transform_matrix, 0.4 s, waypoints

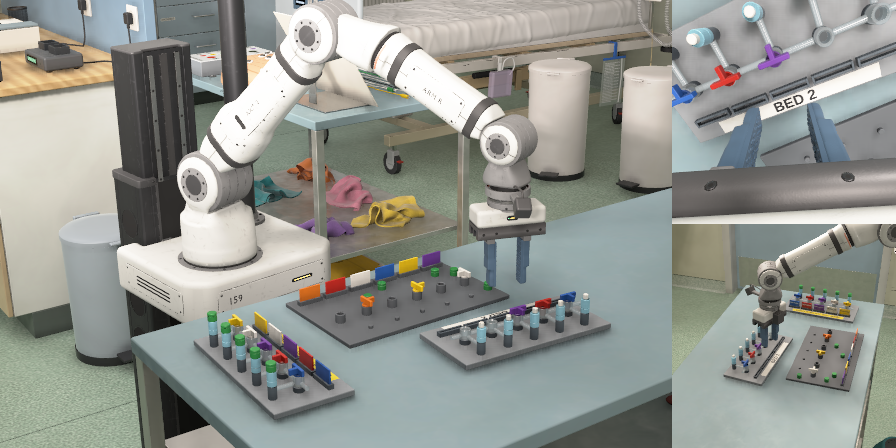R 657 158 947, 1 0 -100, -47 -88 -1, 39. Base. Camera 1713 -1031 1604, -74 59 -34, 63 77 -3
matrix: 0.881 -0.474 0.007 0.657 -0.474 -0.881 0.002 0.158 0.005 -0.005 -1.000 0.947; gripper: 0.039
base: 0.000 0.000 0.000

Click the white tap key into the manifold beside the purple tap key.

matrix: 0.295 -0.956 0.007 0.559 -0.956 -0.295 -0.001 0.198 0.003 -0.007 -1.000 0.947
